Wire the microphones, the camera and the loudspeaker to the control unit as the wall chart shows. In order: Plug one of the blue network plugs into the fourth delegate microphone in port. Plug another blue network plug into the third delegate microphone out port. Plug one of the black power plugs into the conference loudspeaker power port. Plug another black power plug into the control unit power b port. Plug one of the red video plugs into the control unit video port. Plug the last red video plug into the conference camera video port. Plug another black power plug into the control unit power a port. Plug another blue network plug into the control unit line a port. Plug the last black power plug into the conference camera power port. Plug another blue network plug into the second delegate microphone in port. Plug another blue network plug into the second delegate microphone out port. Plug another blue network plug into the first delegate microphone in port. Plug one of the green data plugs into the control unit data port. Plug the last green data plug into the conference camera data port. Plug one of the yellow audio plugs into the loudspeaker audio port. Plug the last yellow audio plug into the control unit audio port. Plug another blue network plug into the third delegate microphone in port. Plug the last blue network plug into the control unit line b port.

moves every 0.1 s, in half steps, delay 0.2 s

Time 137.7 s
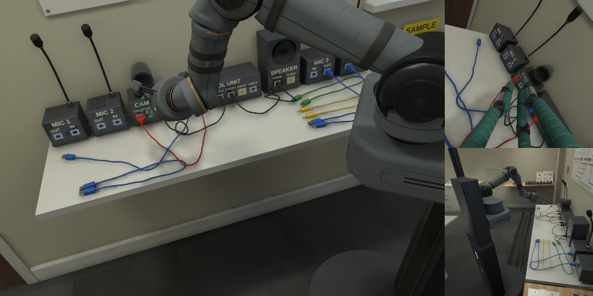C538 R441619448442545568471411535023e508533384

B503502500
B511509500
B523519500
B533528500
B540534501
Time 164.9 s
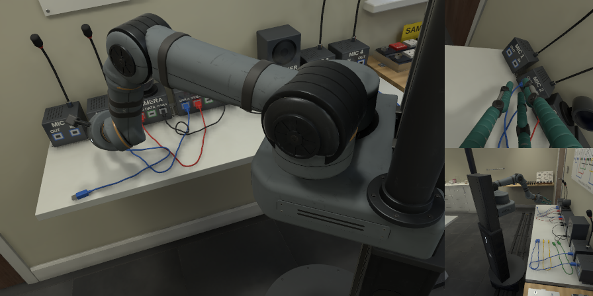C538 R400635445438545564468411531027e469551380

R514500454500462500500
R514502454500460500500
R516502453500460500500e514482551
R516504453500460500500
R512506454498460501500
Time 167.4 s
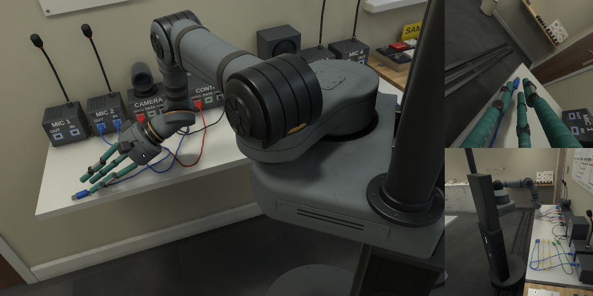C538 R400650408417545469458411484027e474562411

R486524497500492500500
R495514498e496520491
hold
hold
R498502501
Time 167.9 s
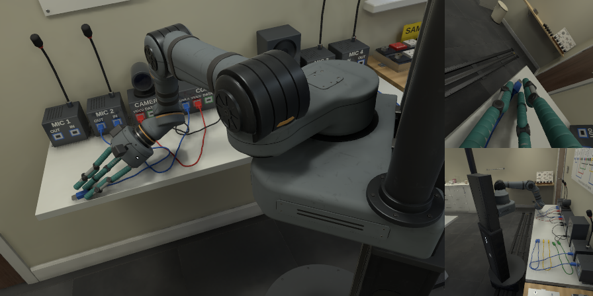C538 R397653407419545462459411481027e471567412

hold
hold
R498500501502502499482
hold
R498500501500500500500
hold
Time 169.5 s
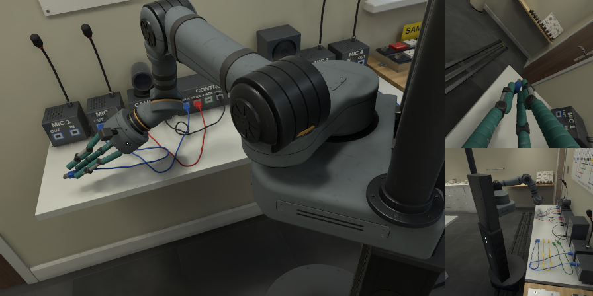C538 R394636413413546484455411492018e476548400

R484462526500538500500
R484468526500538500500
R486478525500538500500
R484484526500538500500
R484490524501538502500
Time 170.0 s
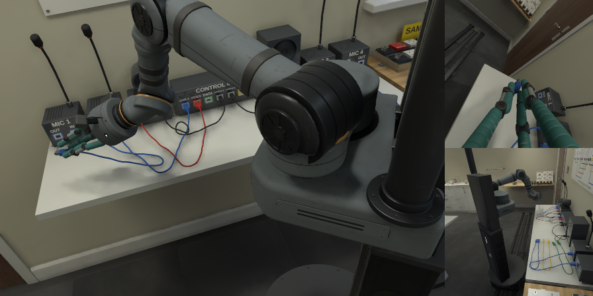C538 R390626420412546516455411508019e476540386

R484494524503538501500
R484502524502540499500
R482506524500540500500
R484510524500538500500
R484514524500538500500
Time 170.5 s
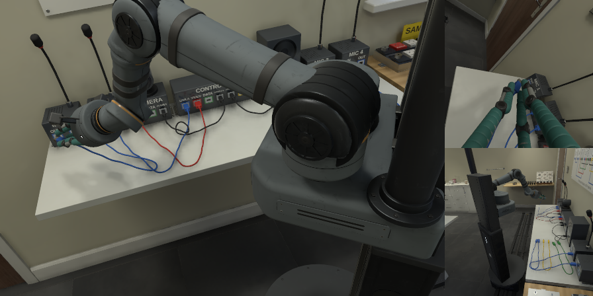C538 R386624427423545545461411523018e470542374

R484520524500538500500
R483526526502538499500
R483534526502538499500
R484540526500538500500
R484542526500538500500
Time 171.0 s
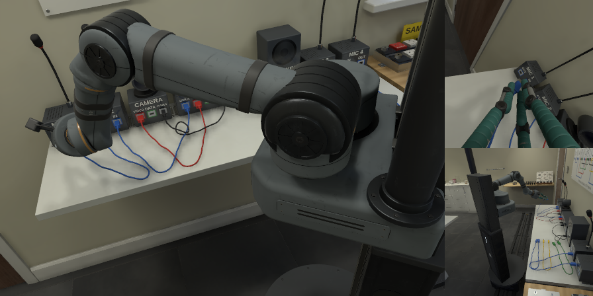C538 R382630435446546571472411536018e456550368

R483542526500538500500
R482544531500536500500
R484544535500530500500
R487538537500518500500
R490526534500508500500
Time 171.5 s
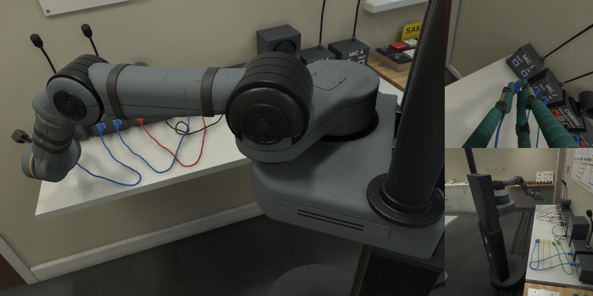C538 R377642442473545585486411543019e439567369

R496514521
hold
hold
hold
hold
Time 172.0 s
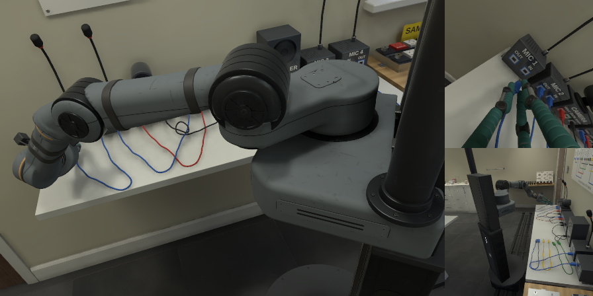C538 R376645447476545586487411544019e438573373

hold
hold
hold
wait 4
R493498524500502500500
R487496548
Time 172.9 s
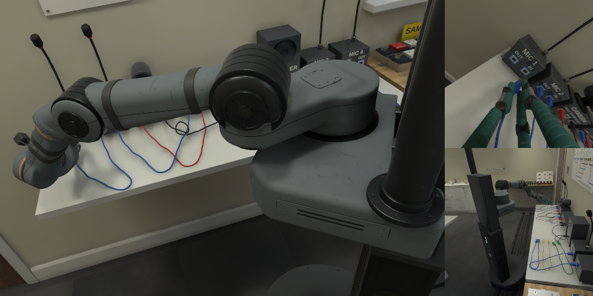C538 R376645447476545586487411544019e438573373

R485500555499502498500
R487500544
R488498530
R492500523
hold
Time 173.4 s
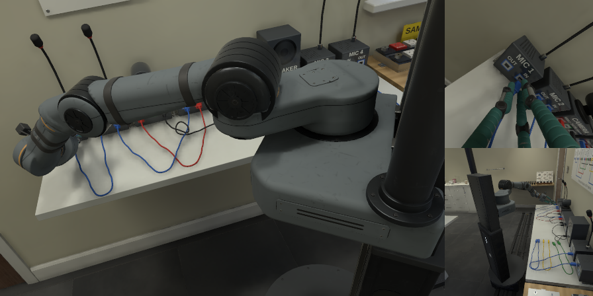C538 R373645459478546586487411544019e436577382

R497500508
hold
hold
hold
R496500512
R493500520
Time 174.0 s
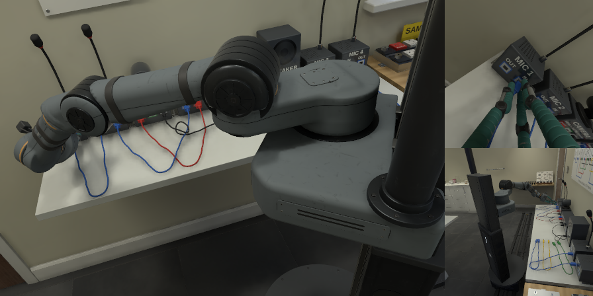C538 R373645460478546586487411544019e436577383

R493500526
R491500532
hold
R495500519
R497500510
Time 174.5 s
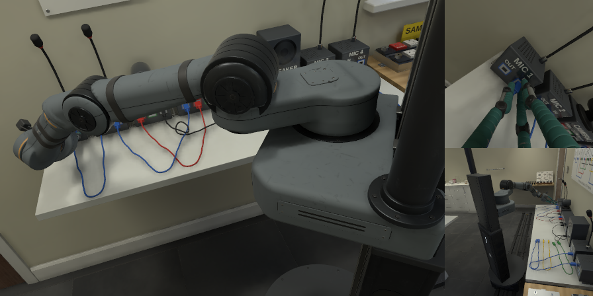C538 R372645461479547586486412545019e435578385

R500500500
R501500497
hold
hold
hold
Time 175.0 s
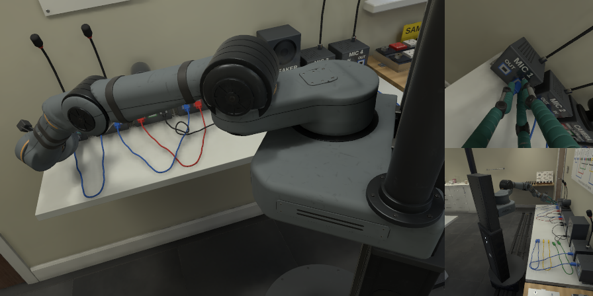C538 R372645461478546586487411544019e436578384

hold
R501500497
R503500497
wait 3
R503500497500500500510
R503500497500500500508
hold
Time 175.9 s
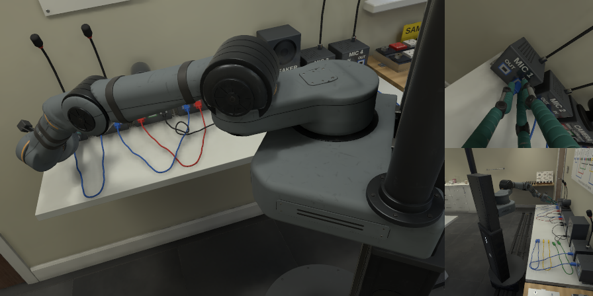C538 R372645461477545586487411543019e436578384

hold
R500500500
hold
hold
hold
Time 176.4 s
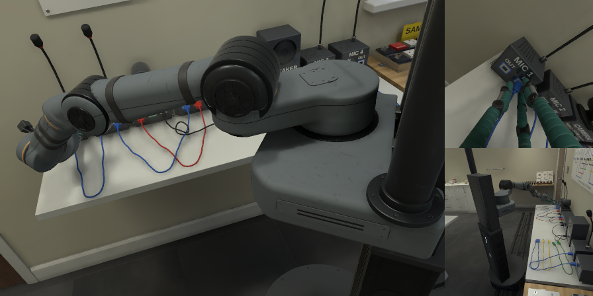C538 R373645461477545586487411543027e436578384

hold
R499500503
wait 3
R509476490
R520454479500496500500
R540452476500488500500
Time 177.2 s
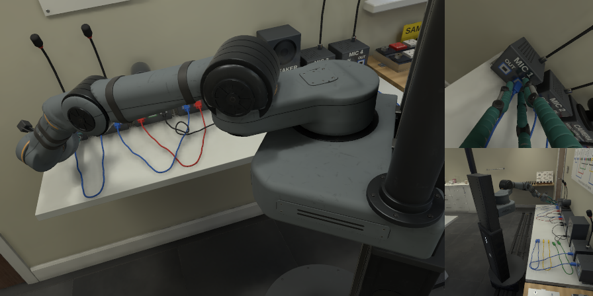C538 R373645461478545586487411543027e436575383

R561464480502482499500
R574472486502476499500
R582472485500472500500
R592468483500472500500
R596466481501470497500
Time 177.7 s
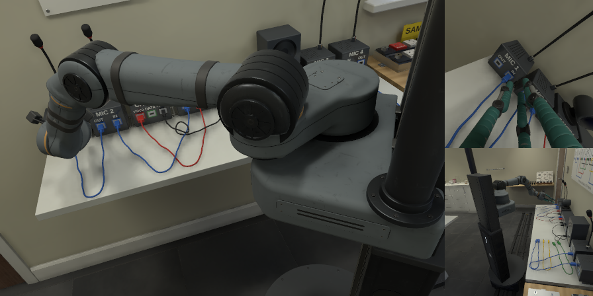C538 R386634455463545581480411540027e452554378

R595468484501470497500
R595468486500468500500e565418549
R595468484500468500500e557422563
R586470483500468500500e573436555
R580470483500472500500
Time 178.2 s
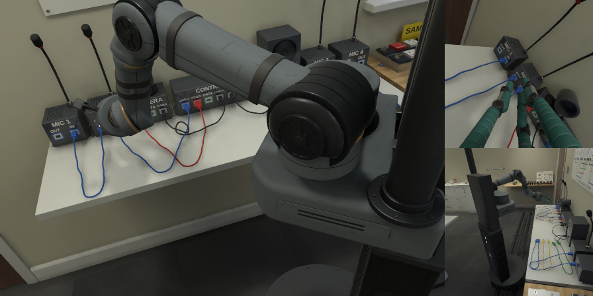C538 R412625449441545567469411533027e476535386

R564478487500478500500
R539486495500484500500
R516494502
hold
R499498503
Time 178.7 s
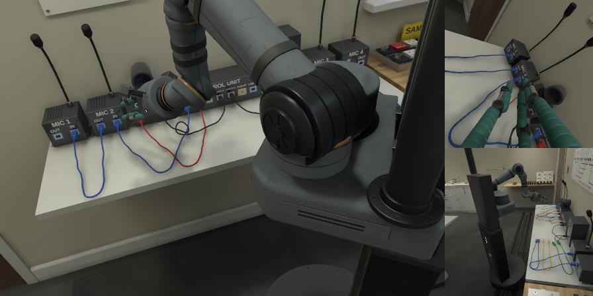C538 R429619445428546553463411527027e490528393

hold
B499499500
B495496500
B488491500
B481484500
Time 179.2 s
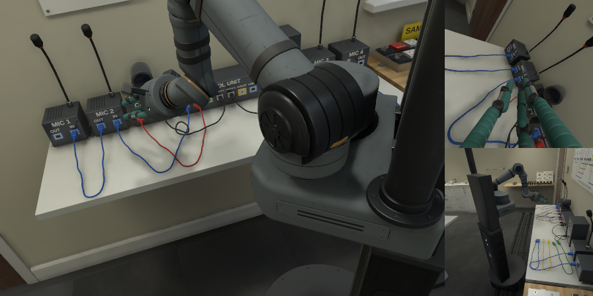C538 R429619445428546553463411527027e491528393

B474478501
B467473501
B462468501
B457464501
B453461501
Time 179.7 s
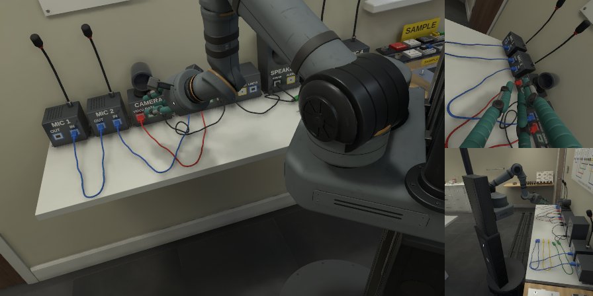C538 R451619451428546553463411526027e509528398

B450458501
B448457501
B447456501
B447456501
B448457501
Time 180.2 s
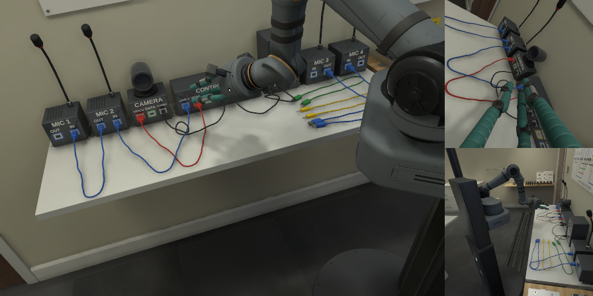C538 R482619460428546552463411526027e544528408

B450459501
B453462501
B457465501
B463469501
B468473501
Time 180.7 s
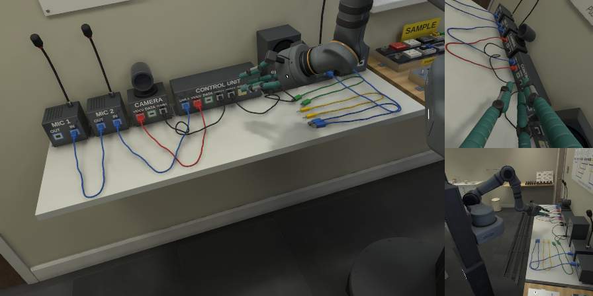C538 R518619469428546552463411526027e576528417

B474479501
B480485501
B488491500
hold
hold
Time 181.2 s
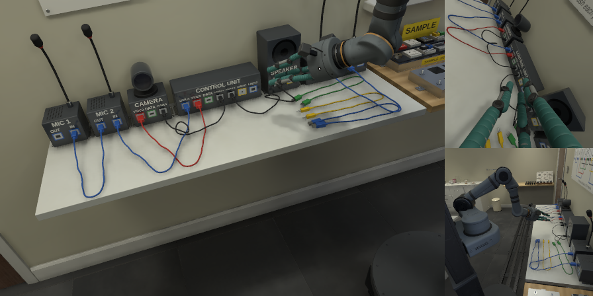C538 R531619472428545552463411526027e592528421

hold
hold
hold
hold
hold
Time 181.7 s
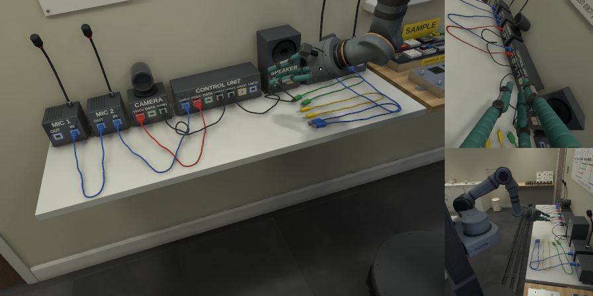C538 R531619473428546552463411526027e592528421

R522510513500490500500e518506540
R547522526500480500500e538514584
R567534538500474500500
R572538540500468500500e574532628
R578534540500466500500e584532630
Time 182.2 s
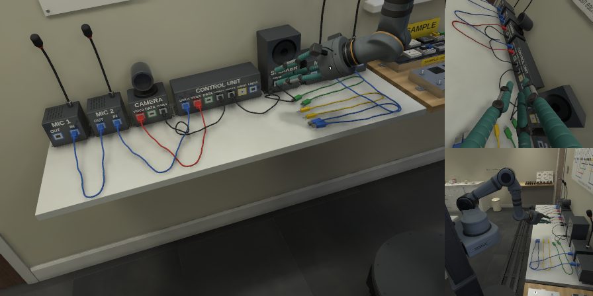C538 R539623477422546543460411522027e600531435

R579536542498466501500e590536602
R581538541498464501500e587544577
R582536538498464501500
R580538539499466498500
R577540542499468498500
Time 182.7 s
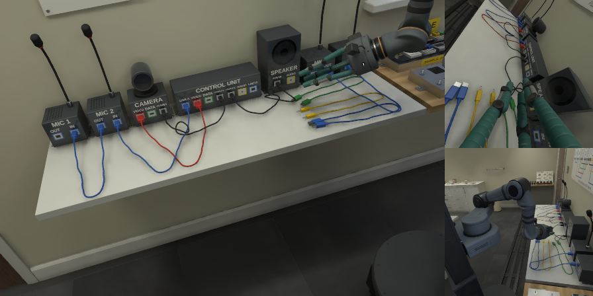C538 R560632488412545517456411508027e621542461

R566544536499470498500
R552546529499476498500
R524544516500486500500
R498538505
R491522499501500497500e492520497
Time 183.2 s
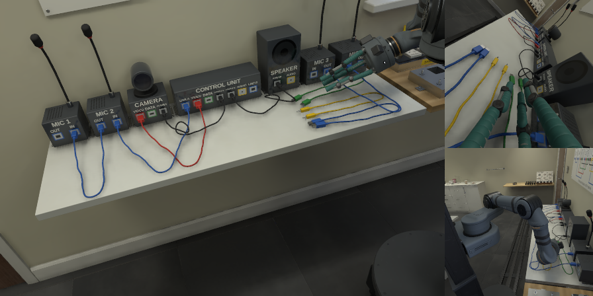C538 R575644497411545495455411498027e632557477

hold
hold
hold
R498500501500500500500
hold
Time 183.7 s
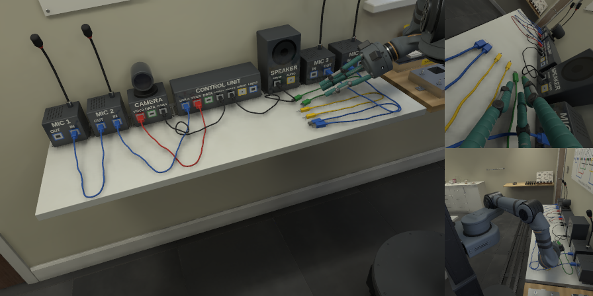C538 R574647496411545495455411498027e631559477

hold
hold
R487504499500490500504
R471508498500482500500
R462510498500476500500
R462510498500474500500
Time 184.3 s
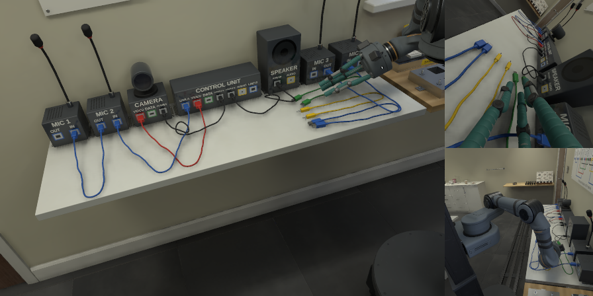C538 R571647496412545489455411494031e628561479

R462508496500474500500
R462510496500476500500
R469520497500484500500
R480526497500490500500
R491518499
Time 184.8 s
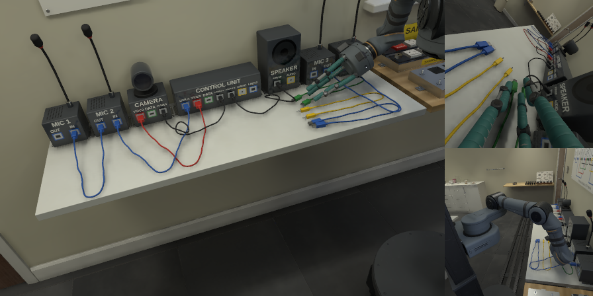C538 R562650495416545470457411485031e618567487

Re498508494
hold
hold
hold
R498502501502500499478
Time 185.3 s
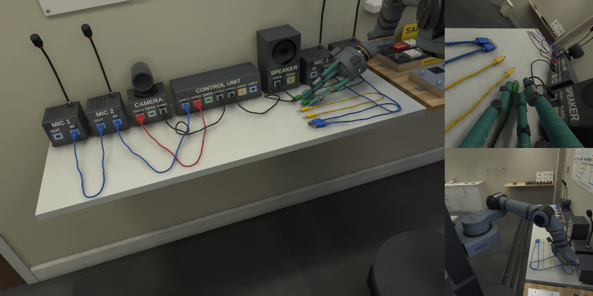C538 R560653495417545467458411484031e617570487

R498500501
hold
hold
hold
R500494500
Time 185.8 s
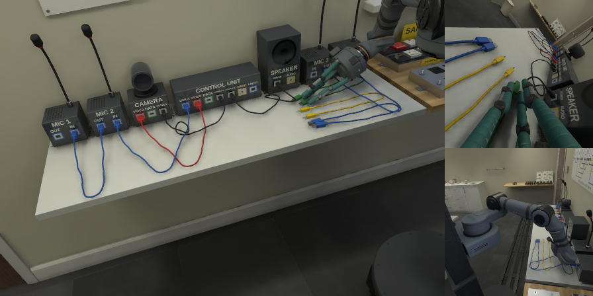C538 R560653495417546467458411483021e617570487

R494470496500502500500
R482448488500506500500
R453448469500510500500
R426462454499514503500e454458443
R409480446499516503500
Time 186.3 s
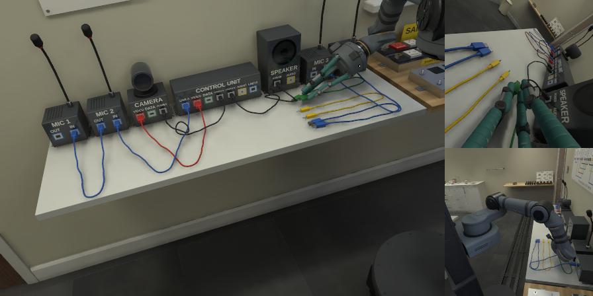C538 R555644492416546472456411485020e614560482

R406492443500516500500
R409504444500518500500
R412516447500518500500
R421528452501516502500e447520448
R432538458501512502500
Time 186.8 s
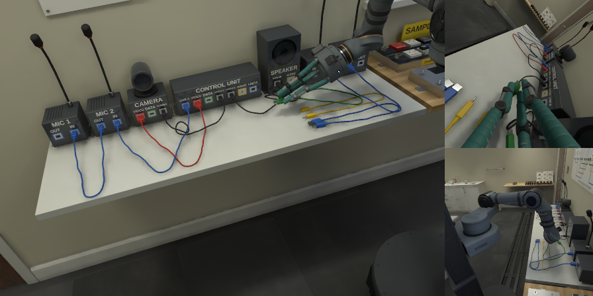C538 R533643479413546484455411492020e598554466

R460542475500508500500
R484540493
R498526501
hold
hold
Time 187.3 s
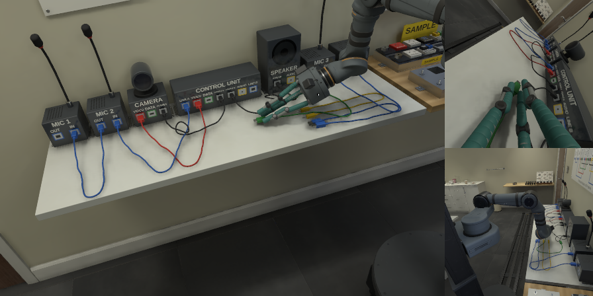C538 R521653472411546491455411495020e591563461

hold
hold
hold
R500500500500500500510
R500500500500500500508
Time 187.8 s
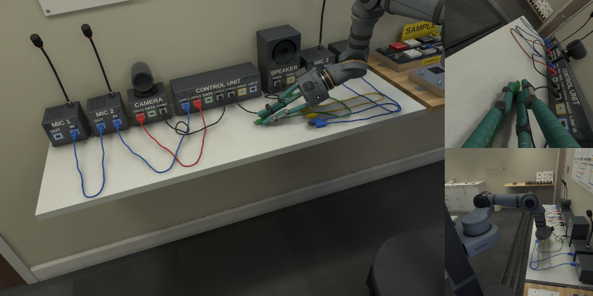C538 R521653472412546491455411495020e591562461

hold
hold
hold
hold
R512472504500502500497
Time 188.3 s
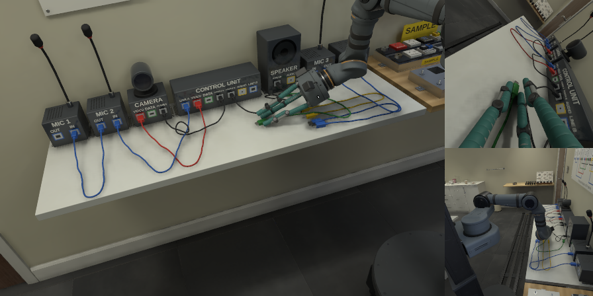C538 R521653472412546491455411495028e591562461

R526444511
R544434530500504500500e538446502
R558442548498506501500e549454509
R567452561498508501500
R572464566500510500500
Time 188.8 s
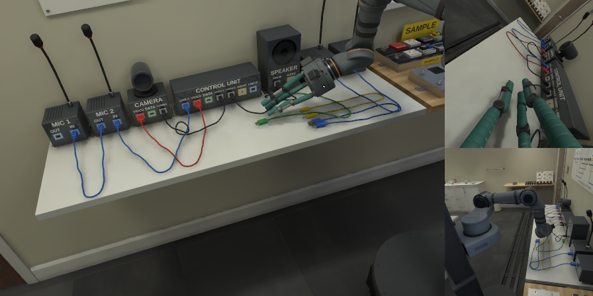C538 R528642476411546493454411496025e598551461

R573480570500510500500
R574494572501510502500
R574508572501510502500e555520530
R573520570500510500500e551528525
R565530565500510500500
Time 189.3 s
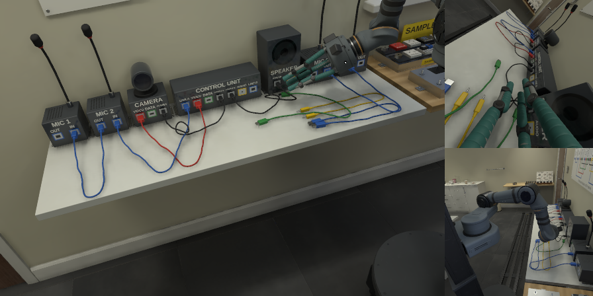C538 R548636495411545502455411501025e613549469

R553540557500510500500
R523544536
R500540517499504498500
R491524504
R496508500
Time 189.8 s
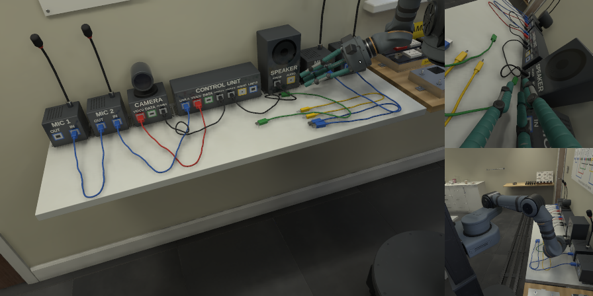C538 R560645508411545507455411504025e620560477

hold
hold
hold
hold
hold
R479506502500498500500
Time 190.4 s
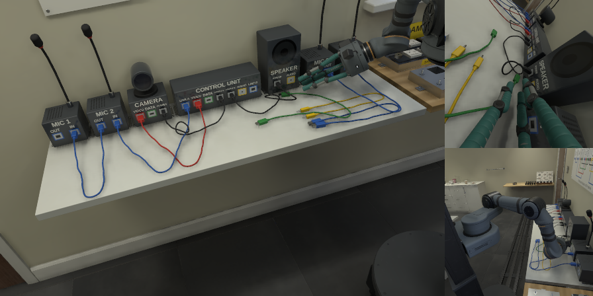C538 R559647509411546508455411505025e620560477

R457512504500494500500
R444516505500494500500
R447518506500496500500
R462522502
R479524502501498502500
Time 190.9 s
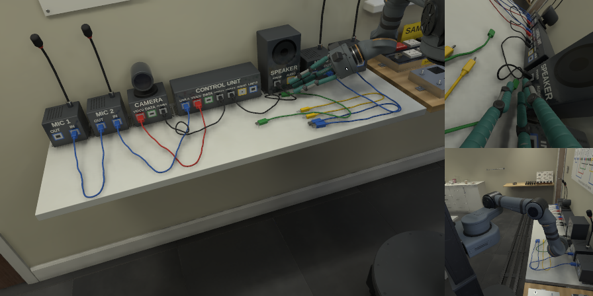C538 R549650510411546505454411503025e612564479

R493514503
R498504501e499506492
Re498502490
hold
hold
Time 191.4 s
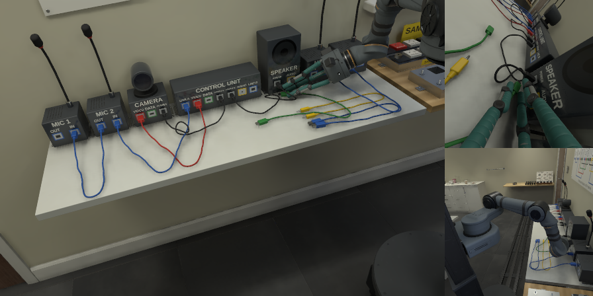C538 R546653510411545504455411502025e610568479

hold
R500500500500500500484
R502500499
hold
hold
hold
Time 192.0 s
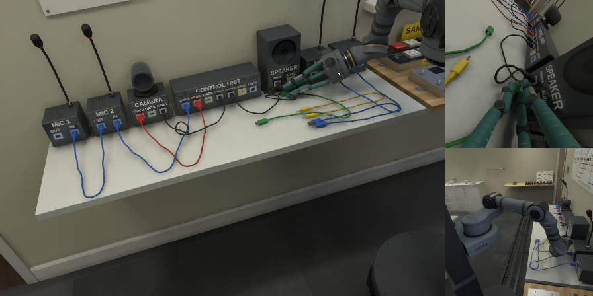C538 R546653510411545504455411502021e610568479

R504498500
R520488496
R538476492
R552470484500502500500
R551466477500504500500e535460475
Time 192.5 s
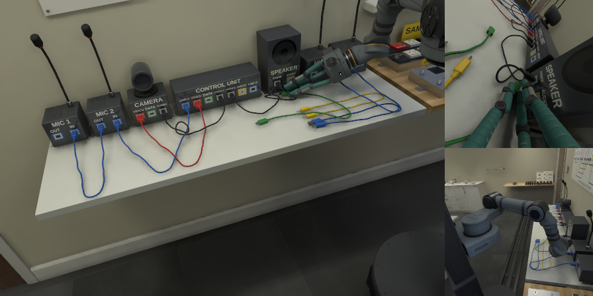C538 R549652509411545504455411502020e613565478

R510448472500516500500
R463434465500526500500
R431438461500532500500
R423448464498534501500
R422464466498536501500
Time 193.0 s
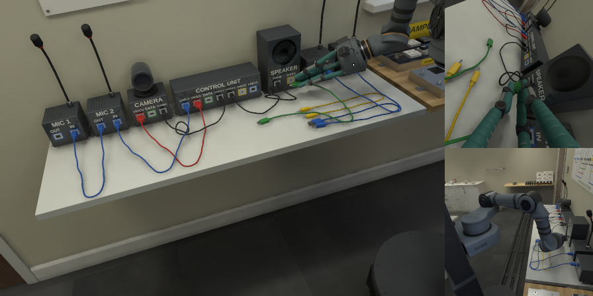C538 R551638502413545518456411509020e611548464

R422476466501538502500
R421490465501538502500
R422498466501538502500
R418500468500538500500
R418500468500538500500
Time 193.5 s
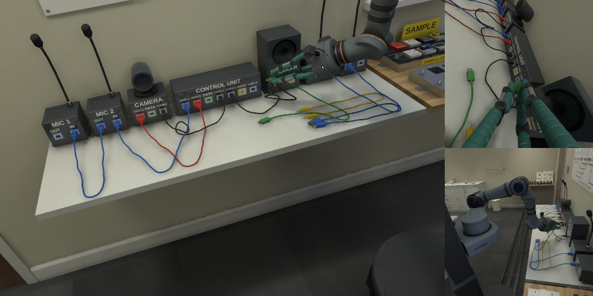C538 R530631493424545546461411524020e589540442

R419500465502538499500
R419500463502540499500
R416504462501540502500
R414512463501538502500
R417524464500538500500
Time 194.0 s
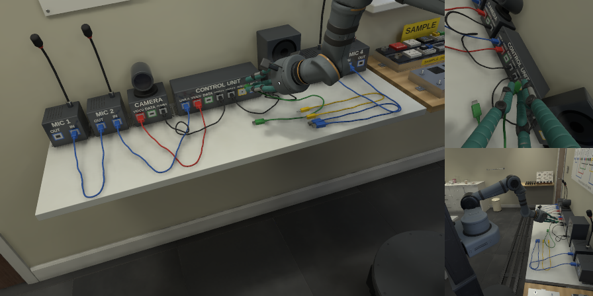C538 R509631484444546569471411535020e565543416

R417534464500538500500
R419544470501534502500
R428548481501530502500
R452542504498518501500
R472530522498506501500
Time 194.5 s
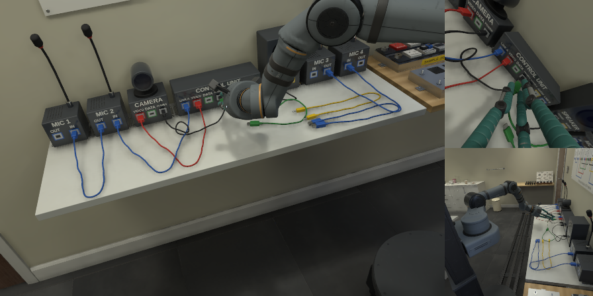C538 R486641475474545586486410542020e543562401

R490514523
hold
R499500503
hold
hold
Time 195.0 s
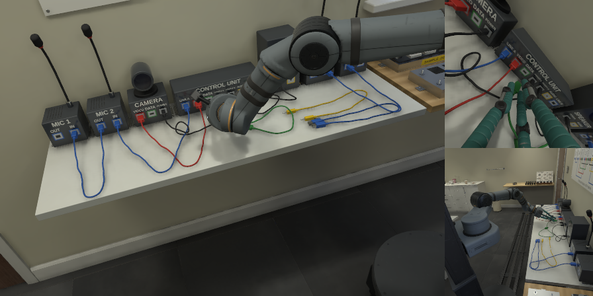C538 R483645478476545586487411543020e540569404

hold
hold
hold
hold
hold
